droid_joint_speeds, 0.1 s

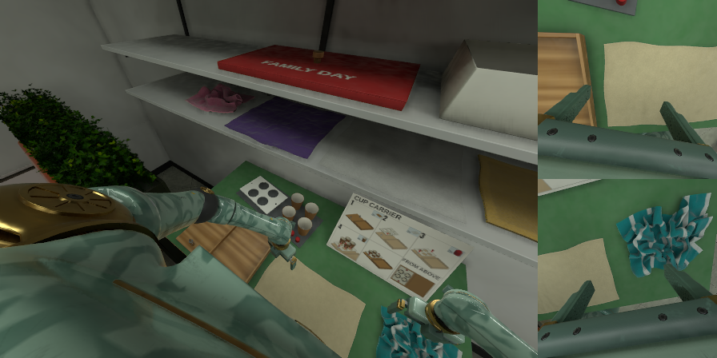R joints 40 42 -79 80 76 -72 63, 382 -282 218, 0 0 -100, 0 -100 0, 110. L joints 39 26 -91 67 70 -57 54, 354 165 147, 1 -10 -100, -23 -97 9, 110. Torso joints 686. Base. Head 34 46. Camera 78 46 926, 57 39 -72, 56 -83 0

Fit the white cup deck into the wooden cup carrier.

[0.00, 0.01, 0.00, 0.01, 0.00, -0.01, 0.00, 0.00, 0.56, 0.38, -0.81, -0.21, 0.48, 0.62, -0.10, 0.00, -0.003, 0.000, 0.000, 0.00, 0.00, 0.00]
